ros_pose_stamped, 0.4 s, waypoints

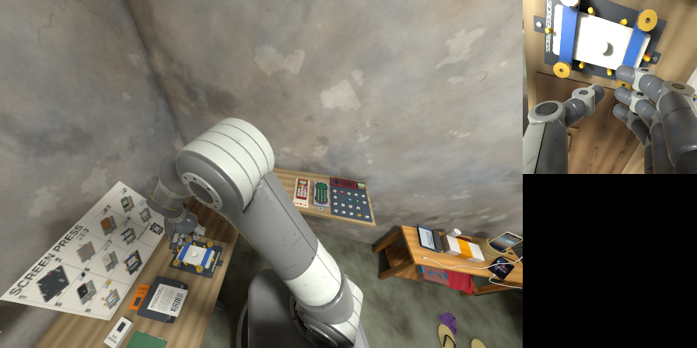R 334 438 108, 0 4 -100, 6 100 4, 12, tips 0 -19 176, 30 16 178, 0 17 178, -30 17 178. Base. Camera 19 153 831, 67 -3 -74, -5 -100 0
pose: {position: {x: 0.3337, y: 0.4381, z: 0.1084}, orientation: {x: 0.029, y: 0.999, z: 0.018, w: 0.001}}
gripper: {position: 0.0123}
thumb: {thumb_x: 0.0000, thumb_y: -0.0189, thumb_z: 0.1756}
index: {index_x: 0.0303, index_y: 0.0160, index_z: 0.1779}
middle: {middle_x: 0.0000, middle_y: 0.0167, middle_z: 0.1779}
ring: {ring_x: -0.0303, ring_y: 0.0166, ring_z: 0.1781}
base: {forward: 0.0000, left: 0.0000, turn_left: 0.000}

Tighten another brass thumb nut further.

pose: {position: {x: 0.3404, y: 0.4593, z: 0.0962}, orientation: {x: -0.364, y: 0.931, z: 0.018, w: -0.005}}
gripper: {position: 0.0122}
thumb: {thumb_x: 0.0000, thumb_y: -0.0192, thumb_z: 0.1758}
index: {index_x: 0.0303, index_y: 0.0163, index_z: 0.1780}
middle: {middle_x: 0.0000, middle_y: 0.0164, middle_z: 0.1780}
ring: {ring_x: -0.0303, ring_y: 0.0160, ring_z: 0.1781}
